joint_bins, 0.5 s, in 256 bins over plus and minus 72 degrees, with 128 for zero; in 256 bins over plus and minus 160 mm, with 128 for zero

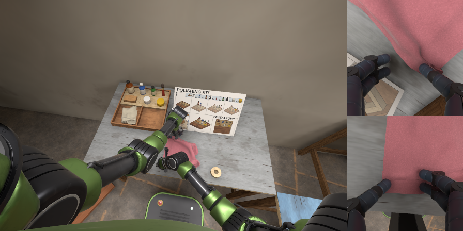R joints -47 -5 83 30 -52 107, 338 85 20, 21 -3 -98, 21 -97 7, 44, tips 0 -31 145, 12 30 146, -12 30 147. L joints -20 24 47 -17 -94 -40, 534 72 23, 7 -19 -98, -48 86 -20, 45, tips 0 31 145, 12 -31 146, -12 -30 146. Torso joints 786. Base. Camera 100 11 977, 52 8 -85, 16 -99 0

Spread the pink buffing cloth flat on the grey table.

121 123 133 125 131 135 90 128 128 128 128 128 128 128 128 128 128 130 125 128 129 128 94 128 130 128 128 128 128 128 128 128 128 128 128 128
